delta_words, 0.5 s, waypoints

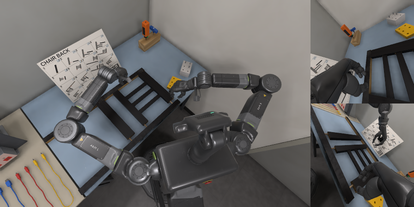R 183 797 430, 0 100 -1, -97 1 25, 20, tips 15 30 124, 23 64 125, 6 64 125, -10 40 66, -21 39 60. L -150 799 529, 0 100 0, -26 0 -96, 20, tips 15 -29 124, 23 -64 125, 7 -64 125, -10 -40 66, -22 -39 60. Base. Camera 930, 6 90 43, 100 -7 0

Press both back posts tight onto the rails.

R left 7 down 11 near 19 ccw 10t500499500i500500500m500500500r500500500l500500500 L left 16 down 23 away 26 cw 10 open 1t500500500i500500500m500500499r500500500l500500500 B500500500
